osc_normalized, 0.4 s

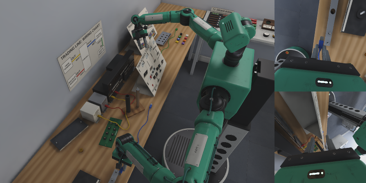R 643 -289 279, -48 42 -77, -87 -9 49, 40. L 405 553 118, 1 25 -97, 100 0 1, 14. Base. Camera 161 886 1192, 28 -60 -75, -91 -41 -1

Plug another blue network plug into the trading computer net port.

[-0.101, 0.067, -0.119, -0.004, 0.002, -0.049, 0.28, 0.000, 0.000, 0.000, 0.000, 0.000, 0.000, 1.00, 0.000, 0.000, 0.000]
